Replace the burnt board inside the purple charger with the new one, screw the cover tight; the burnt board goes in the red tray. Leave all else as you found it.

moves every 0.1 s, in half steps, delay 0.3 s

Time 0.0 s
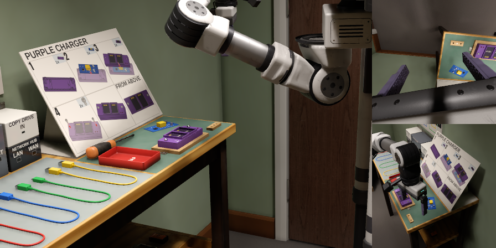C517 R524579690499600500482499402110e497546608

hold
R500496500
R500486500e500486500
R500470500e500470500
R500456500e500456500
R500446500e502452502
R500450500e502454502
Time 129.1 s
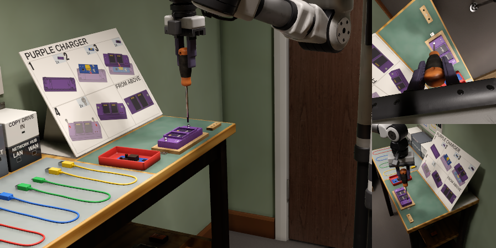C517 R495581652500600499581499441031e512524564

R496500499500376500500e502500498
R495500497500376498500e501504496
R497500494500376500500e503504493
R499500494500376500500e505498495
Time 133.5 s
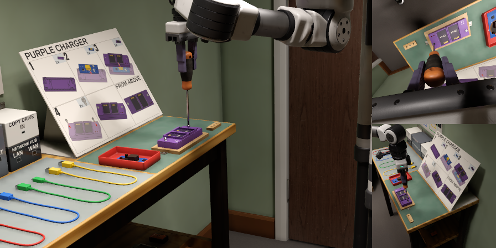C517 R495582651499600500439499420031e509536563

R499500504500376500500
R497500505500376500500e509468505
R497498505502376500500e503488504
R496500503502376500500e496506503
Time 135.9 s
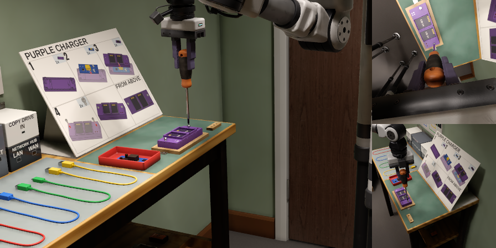C517 R494583650500600501419499559031e515524561

R499506504500624500500e484536503
R499506504500624500500
R501506504500624500500
R501506504500624500500
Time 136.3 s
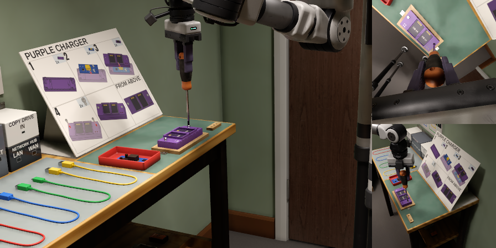C517 R493583651500600501470499595031e512531562

R501506504500622498500
R503504504498622498500e489516506
R503504504498624500500e493506505
R504502501500624500500e498498502
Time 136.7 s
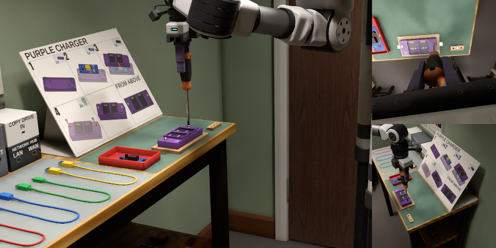C517 R493583652500600501554499584031e508538563

R504502499500624500500e500496502
R504500499500624500500
R506498499498622500500e500494500
R504498497498622500500
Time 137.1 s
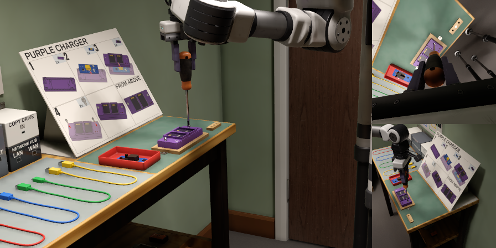C517 R494583652501600500599499514031e508538564

R504500497498620502500e505486495
R503502495498620502500e503496495
R503504495498622500500e500504498
R503504495498622500500e502500498
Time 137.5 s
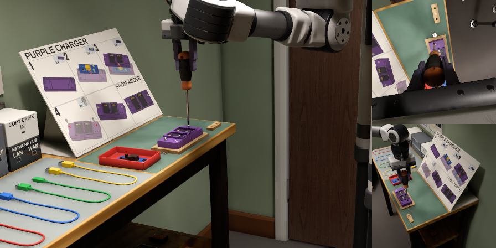C517 R495583652500600500574500433031e507539564

R501506496498622500500
R501506494498622500500e506496491
R499506494498614500500e505498493
R499506496500572500500
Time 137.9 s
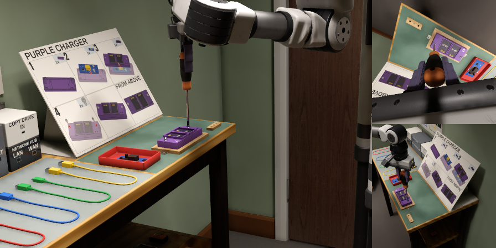C517 R495583651499600500497500400031e508540563

R500506498498528498500
R500506500
hold
R500504500
